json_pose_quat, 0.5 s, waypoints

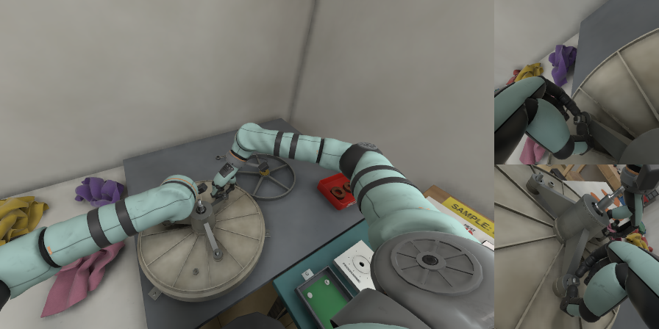R 478 -190 67, 0 0 -100, -12 99 0, 5, tips 14 27 90, 15 54 91, 5 37 62. L 476 -6 68, 1 0 -100, -83 -56 -1, 6, tips 14 -25 91, 15 -49 92, 6 -37 62. Base. Head -30 38. Camera 118 -45 560, 62 -39 -68, -49 -87 4
{"right": {"position": [0.478, -0.190, 0.067], "rotation": [0.002, -0.061, 0.998, 0.002], "gripper": 0.005, "thumb": [0.014, 0.027, 0.090], "index": [0.015, 0.054, 0.091], "middle": [0.005, 0.037, 0.062]}, "left": {"position": [0.476, -0.006, 0.068], "rotation": [0.003, -0.884, 0.468, -0.002], "gripper": 0.006, "thumb": [0.014, -0.025, 0.091], "index": [0.015, -0.049, 0.092], "middle": [0.006, -0.037, 0.062]}, "base": [0.000, 0.000, 0.000], "head": [-0.517, 0.666]}

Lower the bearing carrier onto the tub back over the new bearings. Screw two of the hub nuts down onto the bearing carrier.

{"right": {"position": [0.477, -0.191, 0.066], "rotation": [0.001, 0.286, 0.958, -0.002], "gripper": 0.000, "thumb": [0.015, 0.034, 0.086], "index": [0.016, 0.044, 0.087], "middle": [0.005, 0.037, 0.059]}, "left": {"position": [0.476, -0.006, 0.067], "rotation": [-0.001, -0.673, 0.740, 0.000], "gripper": 0.000, "thumb": [0.015, -0.034, 0.086], "index": [0.017, -0.040, 0.087], "middle": [0.006, -0.037, 0.060]}, "head": [-0.519, 0.665]}
